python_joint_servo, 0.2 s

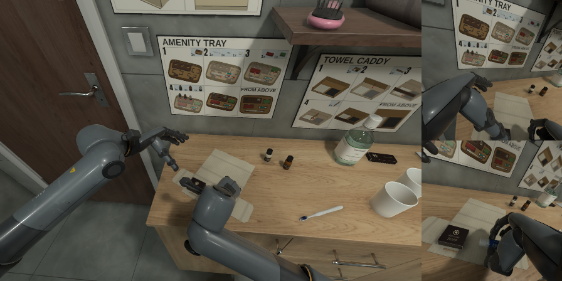R joints 16 17 -64 119 -17 -104 106, 427 16 836, 14 25 -96, 81 -59 -4, 6, tips 18 29 108, 25 58 109, 6 45 64, -14 43 57. L joints -1 53 -10 136 56 -54 59, 498 143 960, 0 -70 -71, -100 0 1, 96, tips 17 13 122, 29 -106 123, 6 -107 125, -18 -107 121. Torso joints 630. Base. Camera 131 8 1387, 70 7 -71, 10 -100 0
right.servo_j([0.280, 0.297, -1.113, 2.071, -0.295, -1.820, 1.849])
right.gripper.move(0.006)
right.move_thumb(0.018, 0.029, 0.108)
right.move_index(0.025, 0.058, 0.109)
right.move_middle(0.006, 0.045, 0.064)
right.move_ring(-0.014, 0.043, 0.057)
left.servo_j([-0.018, 0.926, -0.180, 2.371, 0.977, -0.935, 1.029])
left.gripper.move(0.096)
left.move_thumb(0.017, 0.013, 0.122)
left.move_index(0.029, -0.106, 0.123)
left.move_middle(0.006, -0.107, 0.125)
left.move_ring(-0.018, -0.107, 0.121)
torso.move(0.630)
base.move(0.000, 0.000, 0.000)

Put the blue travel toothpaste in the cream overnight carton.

right.servo_j([0.276, 0.301, -1.115, 2.064, -0.296, -1.808, 1.852])
right.gripper.move(0.000)
right.move_thumb(0.019, 0.034, 0.106)
right.move_index(0.025, 0.054, 0.107)
right.move_middle(0.006, 0.044, 0.066)
right.move_ring(-0.014, 0.042, 0.059)
left.move_index(0.029, -0.106, 0.124)
